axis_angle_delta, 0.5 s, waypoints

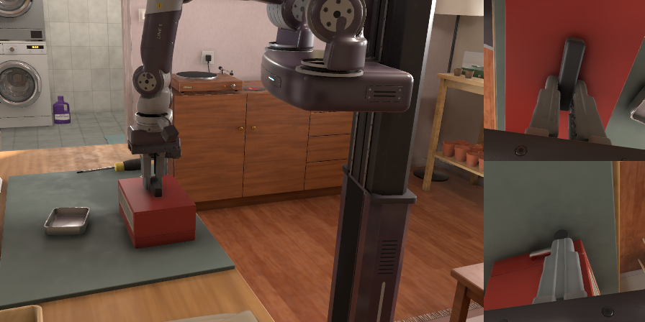R 391 9 886, -6 40 -91, -99 -14 1, 0. L 408 116 944, 1 0 -100, 96 27 1, 15. Base. Camera 352 1134 1331, -13 -94 -31, -99 12 4

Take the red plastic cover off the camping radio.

right position: 0.1 0.0 -0.1; rotation: -0.19 -0.61 -0.77 0.1
left position: 0.0 -0.1 1.5; rotation: -0.23 -0.77 -0.60 0.3; gripper: 0.0
base: 0.0 0.0 0.0
